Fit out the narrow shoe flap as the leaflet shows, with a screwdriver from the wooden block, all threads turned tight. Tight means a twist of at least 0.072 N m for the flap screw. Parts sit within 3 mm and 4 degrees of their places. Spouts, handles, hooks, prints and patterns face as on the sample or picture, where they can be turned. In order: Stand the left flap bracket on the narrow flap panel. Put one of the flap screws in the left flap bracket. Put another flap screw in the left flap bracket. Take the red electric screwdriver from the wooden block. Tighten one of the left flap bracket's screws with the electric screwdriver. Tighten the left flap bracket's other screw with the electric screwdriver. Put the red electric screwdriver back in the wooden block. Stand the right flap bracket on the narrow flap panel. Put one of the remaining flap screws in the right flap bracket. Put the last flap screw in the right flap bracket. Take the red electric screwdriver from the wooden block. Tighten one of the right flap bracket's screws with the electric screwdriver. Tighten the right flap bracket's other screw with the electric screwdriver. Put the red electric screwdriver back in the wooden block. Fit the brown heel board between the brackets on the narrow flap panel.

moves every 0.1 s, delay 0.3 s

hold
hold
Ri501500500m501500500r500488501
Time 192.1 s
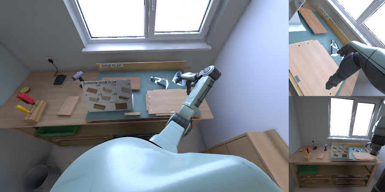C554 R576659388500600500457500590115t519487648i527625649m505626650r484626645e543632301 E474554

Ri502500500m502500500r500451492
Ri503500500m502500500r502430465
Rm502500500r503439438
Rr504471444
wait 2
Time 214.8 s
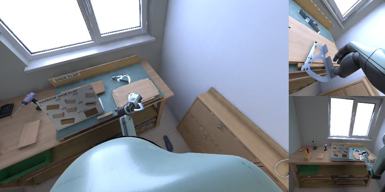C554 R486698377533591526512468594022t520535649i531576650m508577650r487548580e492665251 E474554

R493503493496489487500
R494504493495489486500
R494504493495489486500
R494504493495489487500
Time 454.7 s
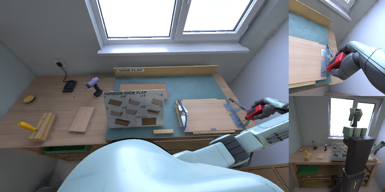C552 R667642326499600500547500588036t518529648i530583649m508583649r487551567e581614271 E480552

hold
hold
hold
hold
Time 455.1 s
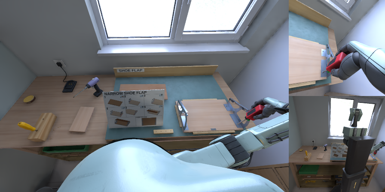C552 R667642326499600500547500588036t519529648i530583649m508583649r487551567e581614271 E480552

R499506500
hold
R500507500
hold
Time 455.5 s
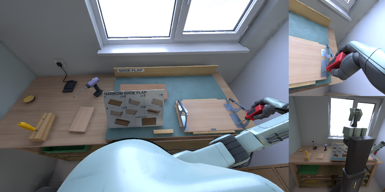C552 R667643326499600500547500588036t519529648i530583649m508583649r487551567e581614271 E480552

R500506500
hold
hold
hold
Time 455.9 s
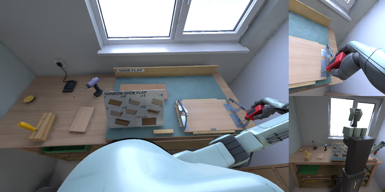C552 R667643326499600500547500588035t519529648i530583649m508583649r487551567e581614271 E480552

hold
hold
R499506499
hold
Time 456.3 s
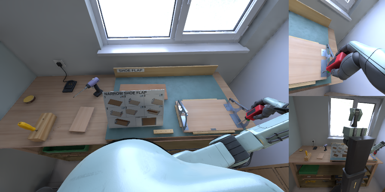C552 R667643326499600500547500588036t519529648i530583649m508583649r487551567e581614271 E480552

R500506500
hold
hold
R499507500
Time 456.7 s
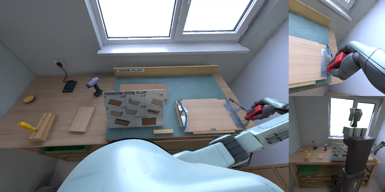C552 R667643326499600500547500588036t519529648i530583649m508583649r487551567e581614271 E480552

hold
hold
hold
hold
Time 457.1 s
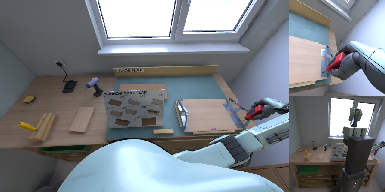C552 R667643326499600500547500588035t519529648i530583649m508583649r487551567e581614271 E480552

hold
hold
hold
R500507500
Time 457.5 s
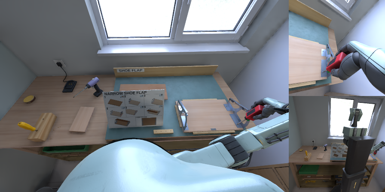C552 R667643326499600500547500588035t519529648i530583649m508583649r487551567e581614271 E480552

hold
hold
hold
hold
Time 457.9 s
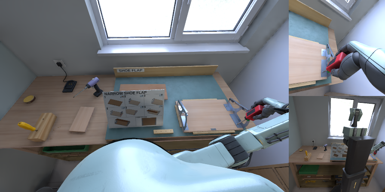C552 R667643326499600500547500588035t519529648i530583649m508583649r487551567e581614271 E480552

hold
Rt505537488i499481495
hold
hold
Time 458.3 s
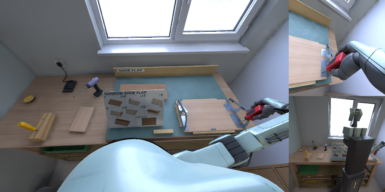C552 R667643326499600500547500588035t519529648i530583649m508583649r487551567e581614271 E480552

hold
hold
Rt507538487
R500506499
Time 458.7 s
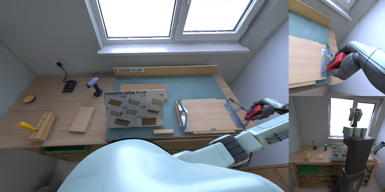C552 R667643326499600500547500588035t518528648i532582649m509583649r487551567e581614271 E480552

R500507499
Rt511538487m497479492
R501506499t514538488i497484496m497478492
Rt516538488
